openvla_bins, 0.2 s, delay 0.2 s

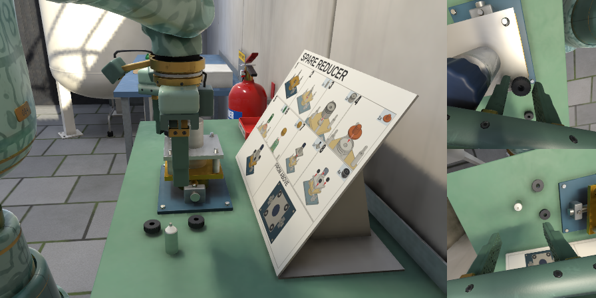R -61 24 515, -2 92 38, -12 -38 92, 64. L -110 -42 748, -2 93 38, -95 -14 29, 35. Base. Camera 1225, 2 -92 -38

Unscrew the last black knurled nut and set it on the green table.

128 128 128 128 128 128 149 128 128 128 126 213 162 81 128 128 128
